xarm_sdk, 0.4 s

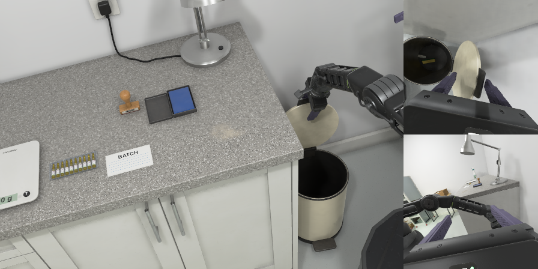R 347 -293 983, 60 78 -19, 78 -62 -7, 110. L 632 -229 594, 33 -24 -91, 56 -73 39, 78. Camera 142 944 1876, 45 -51 -73, -84 -53 -15
right.set_servo_cartesian([346.6, -292.5, 983.1, -159.6, -78.6, 31.8])
right.set_gripper_position(850)
left.set_servo_cartesian([631.5, -229.0, 593.9, 156.8, -5.9, 40.3])
left.set_gripper_position(605)

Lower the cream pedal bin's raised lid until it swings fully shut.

right.set_servo_cartesian([346.6, -292.5, 983.1, -159.9, -78.6, 32.2])
left.set_servo_cartesian([600.0, -191.8, 590.7, 156.7, -6.0, 40.3])
